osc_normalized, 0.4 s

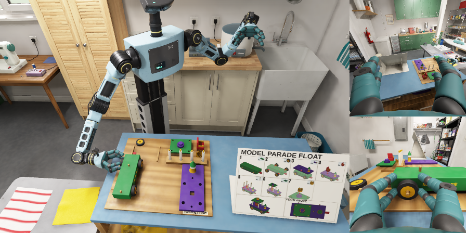R 310 -452 52, 67 74 -3, 74 -67 0, 41, tips 19 -29 131, 19 28 131, -19 29 131, -19 -30 131. L 401 338 501, 60 -79 -17, -80 -59 -7, 112, tips 19 66 131, 19 -66 131, -19 -66 131, -19 66 131. Base. Camera 1043 -600 945, -62 43 -66, 60 80 -4

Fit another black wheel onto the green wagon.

[0.000, 0.000, 0.000, 0.000, 0.000, 0.000, -0.10, 0.000, -0.013, 0.000, 0.000, 0.019, 0.000, 0.000, 0.126, 0.045, 0.000, -0.118, 0.047, 0.000, 0.000, 0.000, 0.000, 0.000, 0.000, -1.00, 0.000, 0.000, 0.000, 0.000, 0.000, 0.000, 0.000, 0.000, 0.000, 0.000, 0.000, 0.000, 0.000, 0.000, 0.000]
